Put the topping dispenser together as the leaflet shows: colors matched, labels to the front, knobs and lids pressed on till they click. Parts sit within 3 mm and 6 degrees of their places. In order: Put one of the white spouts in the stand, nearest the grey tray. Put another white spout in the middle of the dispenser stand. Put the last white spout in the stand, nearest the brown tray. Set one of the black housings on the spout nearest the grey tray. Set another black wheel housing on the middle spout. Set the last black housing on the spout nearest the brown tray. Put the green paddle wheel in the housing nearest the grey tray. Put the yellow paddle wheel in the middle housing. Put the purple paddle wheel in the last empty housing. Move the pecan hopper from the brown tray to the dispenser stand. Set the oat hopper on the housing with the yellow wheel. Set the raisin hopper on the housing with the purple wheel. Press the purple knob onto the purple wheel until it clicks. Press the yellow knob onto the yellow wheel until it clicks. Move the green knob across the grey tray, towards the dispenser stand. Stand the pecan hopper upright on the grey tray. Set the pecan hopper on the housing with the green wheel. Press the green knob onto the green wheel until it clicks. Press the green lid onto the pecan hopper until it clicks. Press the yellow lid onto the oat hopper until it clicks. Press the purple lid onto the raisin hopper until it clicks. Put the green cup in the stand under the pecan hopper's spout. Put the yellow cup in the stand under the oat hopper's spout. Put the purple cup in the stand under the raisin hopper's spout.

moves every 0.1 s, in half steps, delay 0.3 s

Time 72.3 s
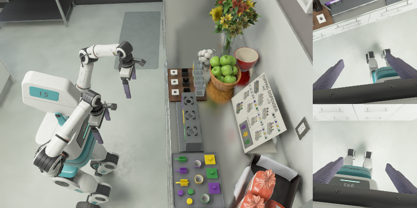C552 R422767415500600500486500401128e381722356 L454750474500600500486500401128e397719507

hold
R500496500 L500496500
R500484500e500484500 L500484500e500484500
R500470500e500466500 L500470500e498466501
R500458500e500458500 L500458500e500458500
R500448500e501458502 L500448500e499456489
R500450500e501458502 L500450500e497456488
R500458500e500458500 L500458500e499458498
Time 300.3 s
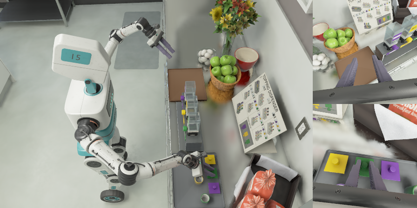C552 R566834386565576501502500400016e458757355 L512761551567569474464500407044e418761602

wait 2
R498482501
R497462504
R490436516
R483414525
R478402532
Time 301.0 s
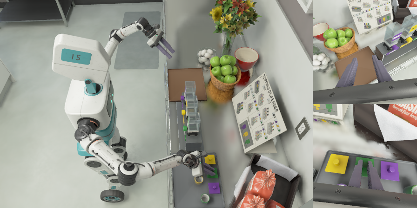C552 R565830386565576501502500400015e457756354 L512761551567569474464500407044e418761602

R475400536e486454498
R474400539e488450503
R473402541e490452507
R474402543
R475402545500498500500
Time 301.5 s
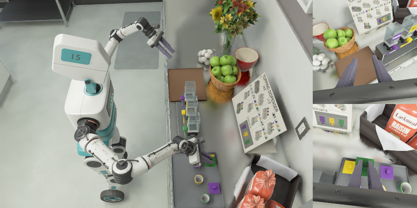C552 R559804395565576501502500400015e453744353 L512761551567569474464500407044e418760602

R472406548
R471408551e498454523
R471412560e501452530
R469420567e503454536
R468436579e508458545
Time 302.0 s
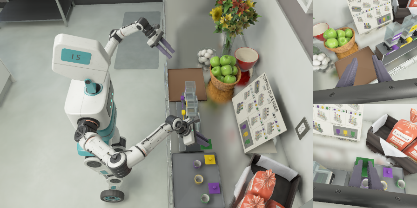C552 R552778408566576502503500400015e451733357 L512761551567569474464500407044e417760602

R467454590e513462551
R470480596500498500500e516470554
R474504591e519480551
R482516566e515490537
R490518536
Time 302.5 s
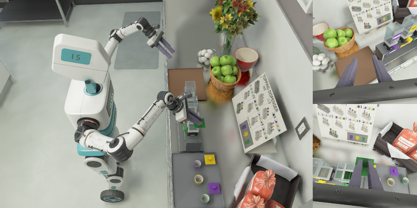C552 R543763430565576501503500400015e454722370 L512761551567569474464500407044e418760602

R498512514
hold
hold
hold
hold
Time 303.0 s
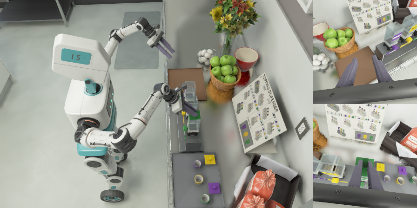C552 R540766440565576502503500400015e457721375 L512761551567569474464500407044e418760602

R500504500
R500508500
R500510500
R500510500
R500510500
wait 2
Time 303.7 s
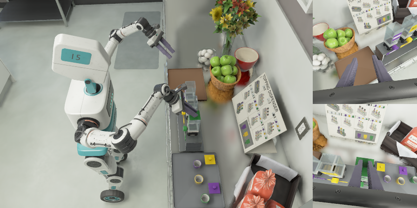C552 R540768440565576502503500400015e457721375 L512761551567569474464500407044e418760602

hold
R502506499501500502500
R502514499
R502522499500498504500
R504532498499498507500
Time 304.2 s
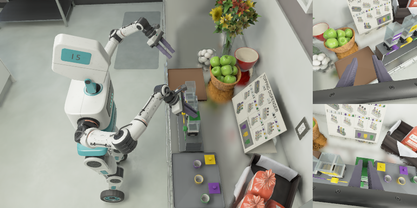C552 R540769440565576502503500400015e457722375 L512761551567569474464500407044e418760602

R504536498
R504538500499500507500
R504540500
hold
hold
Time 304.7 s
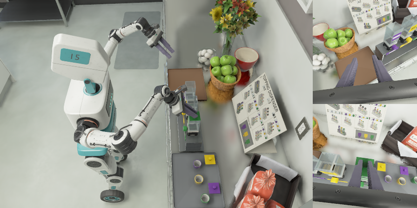C552 R540769440565576503504500400015e458723374 L511761551567569474464500407044e417760602

R502526499501500506500
R501514497499500503500
R499506498
R497500499498500501500
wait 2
R500498500
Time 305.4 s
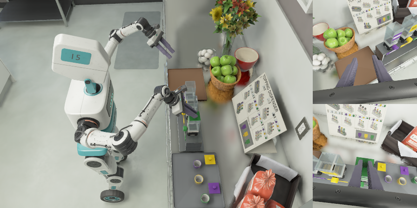C552 R540769440565576503504501400015e457723374 L512761551567569474464500407044e418761602

hold
R500500500500500500525
hold
hold
hold
R500500500
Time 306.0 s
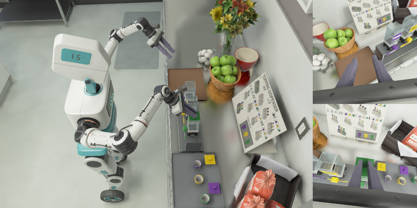C552 R540769440565576503504501400015e457723374 L512761551567569474464500407044e418760602

hold
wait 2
R504488503
R512478503500498500500e497490508
R539482498499494498500e505498511
R562492487499490498500
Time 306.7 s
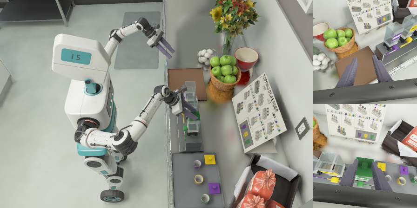C552 R540769440565576503504500400040e457722374 L512761551567569474464500407044e418760602

R574512464500488500500
R571530440500488500500
R560546426500490500500
R548558423501490497500e500544458
R535572429501488497500e494544454
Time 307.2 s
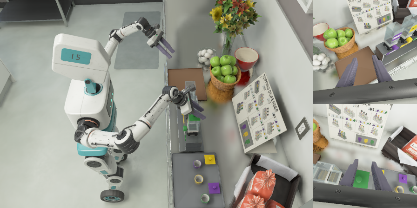C552 R554767435565576508512500401040e461728374 L512761551567569474464500407044e417760602

R523584436500488500500
R512594446500490500500
R504600456499490498500
R497604466499490498500e489544467
R496604473500490500500
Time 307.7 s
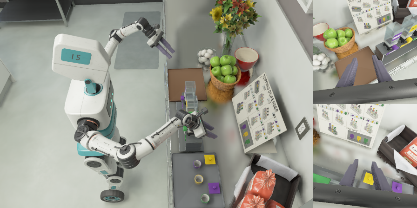C552 R565787416564576515522500403040e460741362 L512761551567569474464500407044e418760602

R494600478500488500500
R493594481500490500500
R494568487500492500500
R497540495500494500500
R499516498
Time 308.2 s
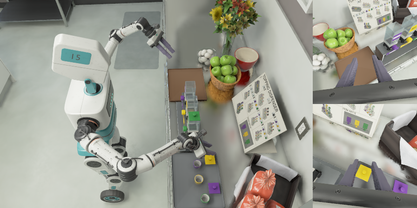C552 R564815407562575521532500405040e458754355 L512761551567569474464500407044e418760602

hold
hold
R501510502e504498505
R504522503e505500506
R508536503
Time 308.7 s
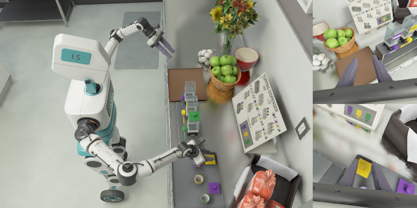C552 R563823406561575523536500407040e457757354 L512761551567569474464500407044e418760602

R509548505
R509544505
R505528502
R503512501
hold
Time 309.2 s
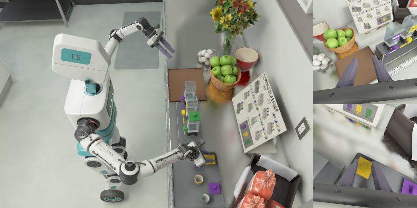C552 R565832407561576523536500407040e460761357 L512761551567569474464500407044e417760602

hold
hold
R500500500500500500460
hold
hold
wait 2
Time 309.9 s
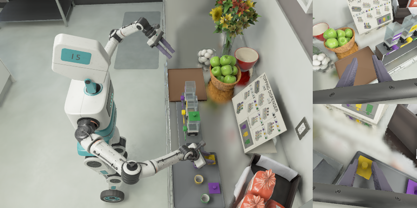C552 R565834407561575523536500407040e460762358 L512761551567569474464500407044e417760602

hold
hold
hold
R500482500
R499460503
R498428510
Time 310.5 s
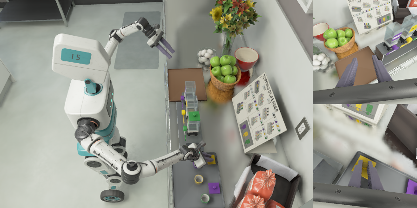C552 R565834407561575523536500407015e460762358 L512761551567569474464500407044e417760602

R498404514e496454500
R496390520e495448503
R496390524e500454509
R498394529e502458514
R496396535e502454519
